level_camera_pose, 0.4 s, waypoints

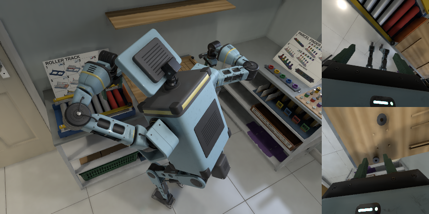R 430 1016 1293, -1 100 0, -40 0 91, 44. L -200 814 810, 0 100 0, 55 0 84, 110. Base. Camera 1880, 5 75 66, 100 -7 0
R608754573499600500460500591044 L450704453500600500555500584110 B500500500

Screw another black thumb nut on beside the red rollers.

R618759576500600500456500590044
